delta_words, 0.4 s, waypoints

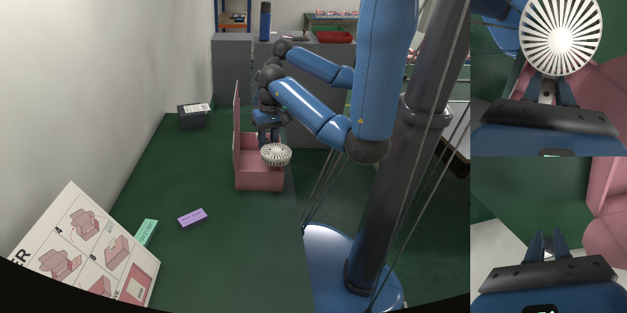R 81 487 1128, -40 92 5, -12 1 -99, 22. L 102 510 818, 0 100 -1, -96 0 -28, 31. Base. Camera 648, 0 56 83, 100 1 0

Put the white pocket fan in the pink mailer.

R right 0 tipaway 0 L left 34 down 14 away 74 cw 19 close 10 B500500500
